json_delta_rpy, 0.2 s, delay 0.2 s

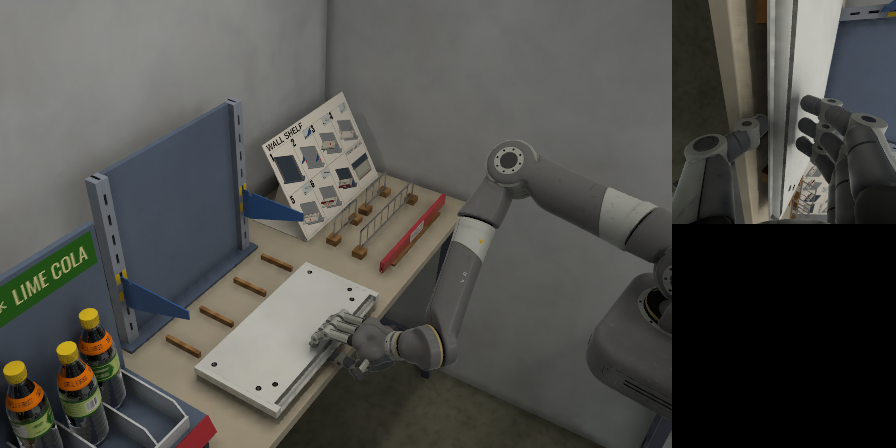R 653 278 44, 86 14 -50, 49 8 87, 36, tips 0 -31 176, 30 28 178, 0 28 178, -30 28 178. Base. Camera -23 1100 1159, 51 -63 -59, -76 -65 3

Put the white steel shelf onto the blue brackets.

{"arm": {"position": {"x": 0.7, "y": 0.5, "z": 0.3}, "grip": 0.22, "index": {"index_x": 0.0, "index_y": -4.6, "index_z": 0.0}, "middle": {"middle_x": 0.0, "middle_y": -4.6, "middle_z": -0.4}, "ring": {"ring_x": 0.0, "ring_y": -4.8, "ring_z": -0.3}}}
